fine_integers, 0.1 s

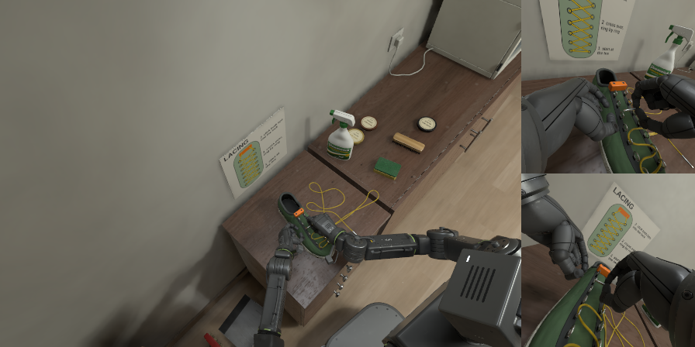R 529 3 112, 53 11 -84, 85 -2 53, 0, tips 14 32 91, 16 44 92, 6 38 54, -8 35 48, -18 35 44. L 537 44 100, -6 -79 -61, -100 5 2, 5, tips 15 -27 91, 15 -52 92, 5 -36 62, -8 -34 55, -18 -33 50. Base. Camera 193 322 1295, 46 -22 -86, -59 -80 -10
52866,270,11196,19313,19560,6782,0,1437,3226,9061,1576,4416,9195,567,3788,5401,-815,3543,4806,-1844,3489,4395,53674,4440,10027,16228,-16924,7807,471,1468,-2702,9050,1500,-5219,9160,548,-3648,6192,-824,-3367,5507,-1805,-3265,4971,0,0,0

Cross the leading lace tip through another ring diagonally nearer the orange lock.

52899,-81,11112,19210,19093,5646,0,1498,3591,8832,1657,3990,8954,567,3789,5392,-818,3551,4783,-1824,3496,4404,53679,4442,10019,16233,-16929,7814,501,1474,-2709,9050,1517,-5160,9207,546,-3665,6124,-830,-3403,5445,-1826,-3284,4903,1,6,2
